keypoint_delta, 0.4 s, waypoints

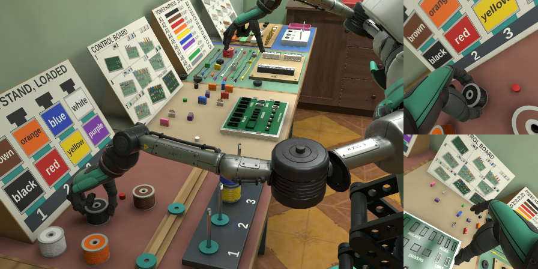R 138 409 1371, 0 100 0, -95 1 30, 96, tips 15 -12 123, 23 106 124, 6 106 125, -10 40 67, -21 39 60. L -238 605 783, -1 100 -1, 98 1 -20, 47, tips 15 -13 125, 24 -75 126, 6 -75 125, -10 -40 66, -21 -39 59. Base. Camera 1436, 0 47 88, 100 0 0

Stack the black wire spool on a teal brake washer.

Rt500500500i500500500m500500500r500500500l500500500 L506466497483499503517499497t501485498i499506499m500508499r500500496l501499496 B500500500
